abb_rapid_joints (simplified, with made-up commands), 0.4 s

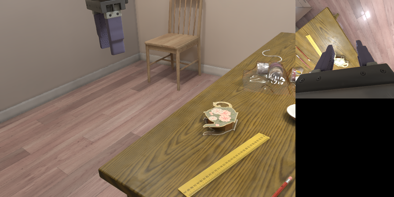R joints 26 33 -4 94 3 52 -27, 488 -258 243, 2 -1 -100, 8 100 -1, 54. Torso joints 72. Camera 261 -762 391, 46 76 -46, 83 -55 -8
MoveAbsJ [26.2,32.7,-4.5,94.1,3.2,51.8,-27.1], v10, fine, tool0;
g_MoveTo 54.0;
Set_torso [71.8];

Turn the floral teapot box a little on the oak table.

MoveAbsJ [26.3,48.9,-6.6,71.1,6.2,53.6,-17.9], v300, fine, tool0;
g_MoveTo 23.6;
